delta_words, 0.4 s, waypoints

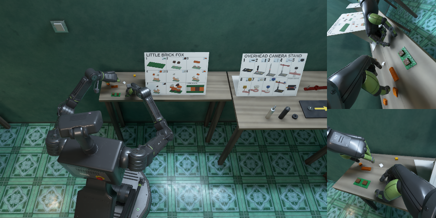R -254 1301 982, -65 76 1, 3 1 100, 16, tips 15 25 125, 16 68 125, 6 44 74, -10 40 66, -21 39 60. L -353 1282 1067, -5 88 48, -99 0 -10, 40, tips 15 -9 124, 15 -84 125, 6 -43 75, -10 -40 66, -22 -39 60. Base. Camera 2108, 0 84 55, 100 0 0

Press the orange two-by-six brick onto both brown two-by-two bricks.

R right 0 open 1t500501500i500500500m500500500r500500500l500500500 L left 1 away 4 tipnear 17 tipright 2 open 1t500500500i500500500m500500500r500500500l500501501 B500500500
